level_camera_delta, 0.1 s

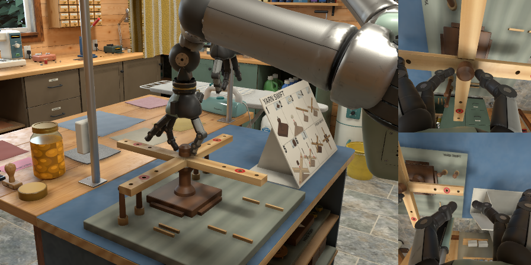R 71 247 1223, -1 100 0, 40 0 92, 28, tips 0 -24 145, 23 102 130, 0 22 146, -23 101 130. L -33 368 1013, 0 100 1, 85 0 -52, 38, tips 0 29 145, 23 -102 129, 0 -27 147, -23 -102 129. Base. Camera 548, 0 31 95, 100 -2 0

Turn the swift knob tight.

R500500500500500500501t500500500i500502499m500501500r500502498 L500500500500502500499t500499500i500500500m500500500r500500500 B500500500
